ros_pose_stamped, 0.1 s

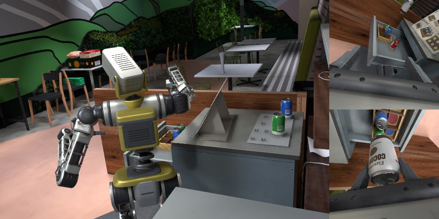R 678 -319 398, 40 -8 -91, 19 98 0, 65. L 337 230 321, 60 -73 -33, -69 -68 25, 110. Base. Camera -1325 38 950, 94 -13 -31, -16 -98 -10
right_pose: {position: {x: 0.6775, y: -0.3191, z: 0.3981}, orientation: {x: 0.093, y: 0.974, z: -0.022, w: 0.206}}
right_gripper: {position: 0.0651}
left_pose: {position: {x: 0.3372, y: 0.2302, z: 0.3206}, orientation: {x: 0.776, y: -0.246, z: 0.487, w: 0.316}}
left_gripper: {position: 0.1100}
base: {forward: 0.0000, left: 0.0000, turn_left: 0.000}

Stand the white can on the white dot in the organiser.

right_pose: {position: {x: 0.6673, y: -0.3074, z: 0.3477}, orientation: {x: 0.113, y: 0.972, z: -0.026, w: 0.206}}
right_gripper: {position: 0.0550}
left_pose: {position: {x: 0.3369, y: 0.2304, z: 0.3208}, orientation: {x: 0.776, y: -0.246, z: 0.487, w: 0.316}}
